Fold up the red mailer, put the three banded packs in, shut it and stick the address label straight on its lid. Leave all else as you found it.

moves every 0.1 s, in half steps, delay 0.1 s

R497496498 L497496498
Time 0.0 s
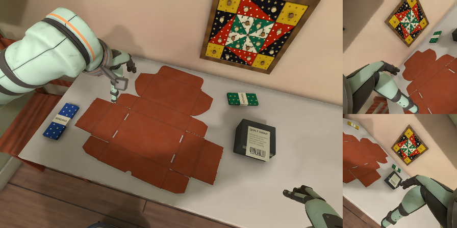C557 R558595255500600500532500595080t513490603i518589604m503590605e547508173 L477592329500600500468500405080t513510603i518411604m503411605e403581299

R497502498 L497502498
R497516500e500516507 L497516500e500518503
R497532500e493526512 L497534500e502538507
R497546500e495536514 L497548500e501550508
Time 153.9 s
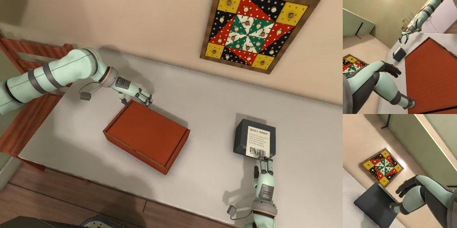C557 R579647299525550583515414548023t513521605i517557605m503557605e532636187 L480636345521598502403521516065t513500604i518422605m503421605e385608316

R506496532t500505500i500496500m500495500 Lt500494500i500506500m500505500
R505496524i500496500m500495500 Lt500494500i500506500m500505500
R500494513501500498500t500505500i500496500m500495500 Lt500494500i500506500m500505500
R498494503t499505500i500496500m500495500 Lt500495500i500506500m500505500
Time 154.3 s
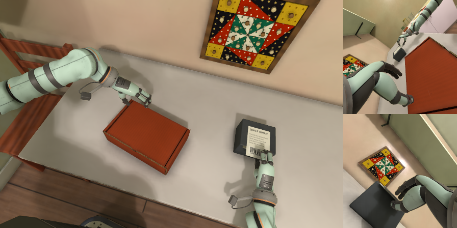C557 R581647305525550583515413548013t513526605i518553605m503551605e534636194 L480636345521598502403521516052t513493604i517429605m503427605e385608316

R498496499t499505500i500496500m500495500 Lt500495500i500505500m500505500
Rt500505500i500496500m500495500 Lt500495500i500505500m500505500
Rt500505500i500496500m500495500 Lt500496500i500505500m500505500
Rt500505500i500495500m500499500 Lt500496500i500504500m500505500
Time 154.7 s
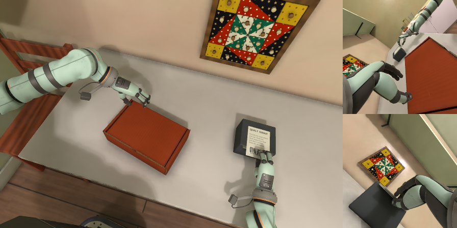C557 R581647305525550583514413548003t513531605i518548605m503546606e534636194 L480636345521598502403521516040t513487604i517436605m503433605e385608316

Rt500506499i500495500m500500499 Lt500496500i500504500m500505500
R499496502t500503499m500498499 L498498499t500496500i500504500m500505500
R498490503t501509497i500495498m500494498 Lt500496500i500504500m500505500
R499482504t502516493i499490495m501491496 Lt500496500i500504500m500505500
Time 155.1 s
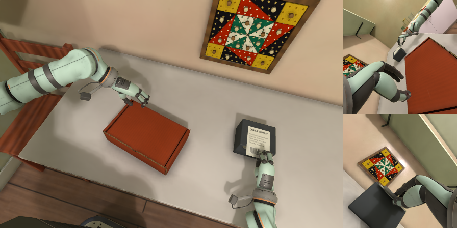C557 R581647305525550583514413548000t512533605i518545606m503546606e534636194 L480636344521598502404521516030t513483604i517441605m503439605e385608316

R500470507t503522490i499487493m501490495 Lt500496500i500504500m500505500
R500462510 Lt500496500i500504500m500505500
R500454510m500492496 Lt500496500i500504500m500505500
R499448512t502519491 Lt500496500i500504500m500505500
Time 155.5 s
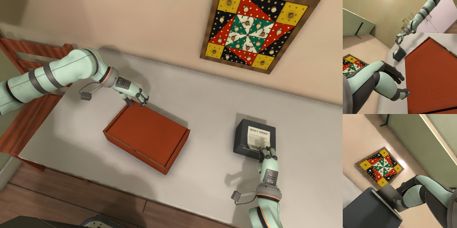C557 R582641307525550583514413548000t513536604i521543605m504543605e536634194 L480636345521598502403521516021t513479604i517446605m503445605e385608316

R500444513 Lt500496500i500504500m500505500
R502440511t500509496i496492496m501496498 Lt500496500i500504500m500505500
R496430502i496491495m501500500 Lt500496500i500504500m500506500
R484424495 Lt500496500i500504500m500506500
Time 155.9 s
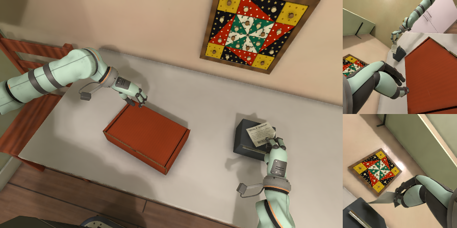C557 R583629310525550583514413548000t513540602i520544605m504539603e541629195 L480636345521598502403521516011t513474604i517450605m503451606e385608316

R457440498500502500500 Lt500496500i500505500m500506500
R429462505500504500500 Lt500495500i500505500
R407480511500506500500t501509496i497489495 Lt500495500i500505500
R396492515501508498500t502511495i497487494m500499499e447556521 Lt500495500
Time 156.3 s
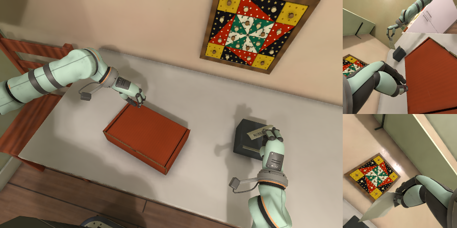C557 R572618310527550582516414548000t513540603i520544604m504540604e542628192 L480636344521598502403521516000t513469604i517456605m503457606e385608316

R392498517501508498500t502513494m500498499e440558527 Lt500495500
R391498516500506500500t502514494i497485493e431556533 Lt500498499i500503499m500501499
R392498515500506500500e423554537 Lt501491497i500507497m500503498
R394498516500506500500e417548541 Lt501490496i499508497m500504498
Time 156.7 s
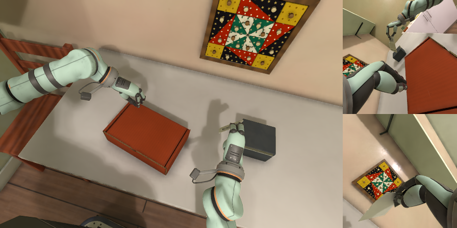C557 R548618314532550580518413547000t513540603i520543604m504540604e529640198 L480636345521598502403521516000t513466605i518458606m503458605e385608316

R392498517500506500500e412542542 Lt500496499i500503499m500501500
R392498517500506500500e406534540
R394498516500506500500e414524536
R394498516500506500500e439514532
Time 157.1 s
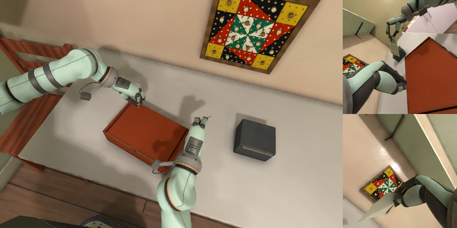C557 R525619318536550579521414546000t513540603i521543604m504540604e509650206 L480636345521598502404521516000t512466604i518458605m503459605e385608316

R394498516500506500500t503514493i495486492e461504533
R394500516500508500500e471498536
R396502515500508500500e477494541
R403504513500506500500e483494542
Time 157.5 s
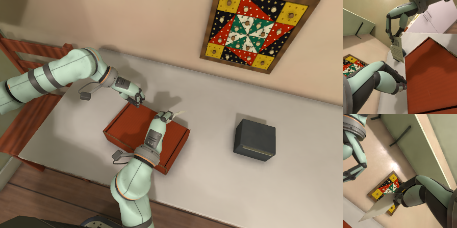C557 R502619322541550576524414544000t513540603i520543604m504540604e497652213 L479636345521598502404521516000t512465604i518458605m503459605e385608316

R426514510500504500500e493494532
R452522507e501496518
R478516503500500500500e502496507
R494504498i496485491e502498504
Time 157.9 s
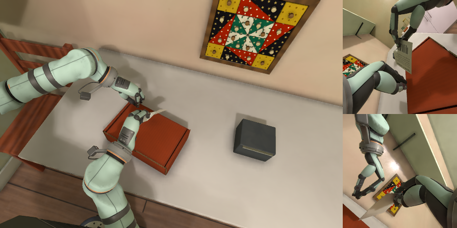C557 R488623324543550575525413544000t513540603i520543604m504540604e495651220 L479636345521598502404521516000t512465604i518458605m503459605e385608316

hold
hold
Ri497485493m500498500
hold
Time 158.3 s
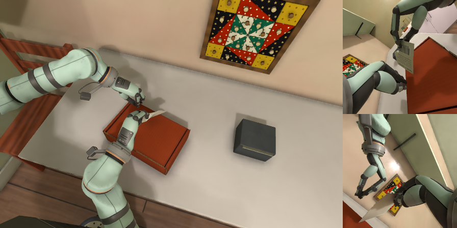C557 R488623324543550575525413544000t513540603i519544604m504540604e495650220 L479636345521598502404521516000t512465604i518458605m503459605e385608316

R501498498t504513494i497484492 L500496497
R502498497 L501496496
R502498497
hold
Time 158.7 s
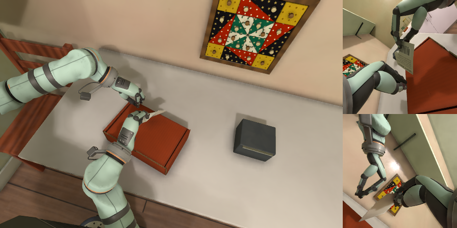C557 R488623324543550575525413544000t513540603i519543605m504540604e495650220 L480636344521598502404521516000t512465604i518458605m503459605e385608316

Ri497484491
hold
Rt504511495i497486493m500499500e523492512
Rt504510496i498487494m500500499e565476530
R498498499t504509496i498488494m500501500e590460547
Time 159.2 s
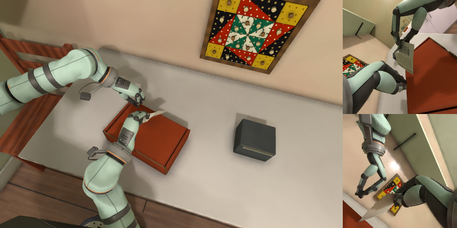C557 R488623324543550575525413544000t513540603i519543604m504540604e498650221 L479636344521598502404521516000t512465604i518458605m503459605e385608316

Ri496488494e591448552
Rt503508497m500499500e582442554
Rt504507497i496490495e568438553
R500498497504506505500e531464535
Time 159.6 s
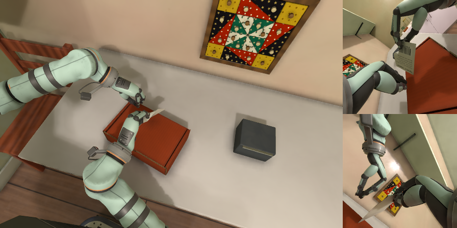C557 R488623324543550575524413543000t513539603i520542604m504541605e516639231 L480636344521598502404521516000t512465604i518458605m503459605e385608316

R501498496509512512500i498491496
R498500496512516517500i500491496m500501500
R496502495516520519500
R496504495516522519500
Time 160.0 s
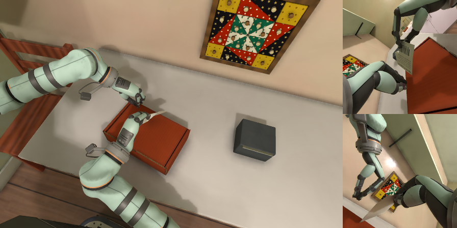C557 R488624324545549575534413536000t512538603i517544605m504541605e517637235 L480636344521598502404521516000t512465604i518458605m503459605e385608316

R498504496516522519500e450516507
R497504498517522520500
R498504496516522522500
R498504496516522522500
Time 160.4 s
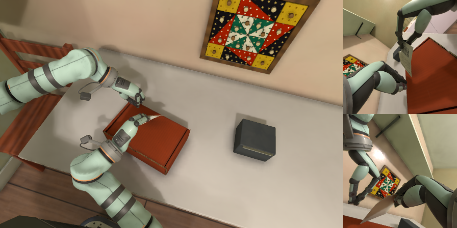C557 R488625324550547573552416518000t512538603i517544605m504541604e505642236 L480636344521598502404521516000t512465604i518458605m503459605e385608316

R498502496517522520500e447506508
R498504496517522520500
R498504496516522519500e451500509
R498508493515518514500
